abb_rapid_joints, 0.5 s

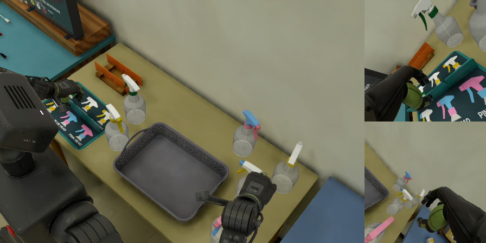R joints -18 81 35 123 78 -56 10, 443 -365 352, 29 1 -96, 90 34 28, 36, tips 15 21 124, 24 73 126, 6 73 125, -10 40 66, -21 39 60. L joints 29 93 -72 121 8 -39 78, 360 448 91, 7 21 -98, -100 -3 -8, 31, tips 15 -24 124, 24 -70 125, 6 -70 126, -10 -40 66, -21 -39 60. Torso joints 460. Base. Camera -43 -572 1313, 43 43 -80, 73 -69 2
T_ROB_R: MoveAbsJ [-18.5,81.4,35.2,122.9,78.4,-56.4,9.5], vmax, fine, tool0;
T_ROB_R: g_MoveTo 36.5;
T_ROB_R: Set_thumb [15.1,21.2,124.4];
T_ROB_R: Set_index [23.6,72.7,125.5];
T_ROB_R: Set_middle [6.0,72.6,125.4];
T_ROB_R: Set_ring [-10.3,39.9,66.1];
T_ROB_R: Set_little [-21.3,38.8,59.5];
T_ROB_L: MoveAbsJ [29.3,93.4,-72.2,120.9,8.1,-38.5,78.1], vmax, fine, tool0;
T_ROB_L: g_MoveTo 30.6;
T_ROB_L: Set_thumb [15.1,-24.3,124.0];
T_ROB_L: Set_index [24.1,-69.6,125.0];
T_ROB_L: Set_middle [6.0,-70.0,125.6];
T_ROB_L: Set_ring [-10.0,-40.1,66.4];
T_ROB_L: Set_little [-21.4,-38.7,60.0];
Set_torso [460.0];
Set_base [0.0,0.0,0.0];

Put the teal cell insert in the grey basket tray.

T_ROB_R: g_MoveTo 35.9;
T_ROB_R: Set_thumb [15.3,21.2,124.4];
T_ROB_R: Set_index [23.7,72.7,125.1];
T_ROB_R: Set_middle [5.9,72.8,125.4];
T_ROB_R: Set_ring [-10.4,40.0,65.9];
T_ROB_R: Set_little [-20.9,38.9,60.0];
T_ROB_L: MoveAbsJ [27.8,89.3,-73.5,116.7,3.7,-38.8,81.5], vmax, fine, tool0;
T_ROB_L: g_MoveTo 30.7;
T_ROB_L: Set_thumb [15.2,-24.0,124.0];
T_ROB_L: Set_index [24.1,-69.7,125.0];
T_ROB_L: Set_middle [6.0,-70.0,125.8];
T_ROB_L: Set_little [-21.3,-38.9,59.9];
Set_base [0.2,0.0,0.0];
